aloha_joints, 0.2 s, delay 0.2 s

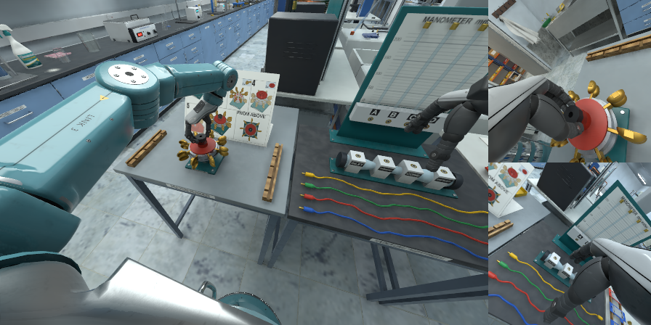R joints 105 53 -72 117 72 -92 60, 497 -222 1147, 0 0 -100, 100 0 0, 96, tips 15 -12 123, 21 106 124, 4 106 125. L joints 101 21 -114 43 98 -114 160, 547 341 978, -1 0 -100, 80 -60 -1, 30, tips 15 -25 124, 21 -70 125, 4 -69 125. Torso joints 312. Base. Camera 141 27 1366, 64 23 -74, 34 -94 0
[1.770, 0.374, -1.996, 0.744, 1.709, -1.982, 2.798, 0.31, 0.015, -0.025, 0.124, 0.021, -0.070, 0.125, 0.004, -0.069, 0.125, 1.825, 0.930, -1.265, 2.036, 1.252, -1.602, 1.055, 1.00, 0.015, -0.012, 0.123, 0.021, 0.106, 0.124, 0.004, 0.106, 0.125, 0.312, 0.000, 0.000, 0.000]

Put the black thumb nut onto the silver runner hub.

[1.781, 0.401, -1.998, 0.833, 1.672, -1.955, 2.763, 0.15, 0.016, -0.039, 0.120, 0.021, -0.060, 0.123, 0.004, -0.064, 0.123, 1.824, 0.930, -1.266, 2.037, 1.251, -1.601, 1.056, 1.00, 0.015, -0.012, 0.123, 0.021, 0.106, 0.124, 0.004, 0.106, 0.125, 0.312, 0.000, 0.000, 0.000]
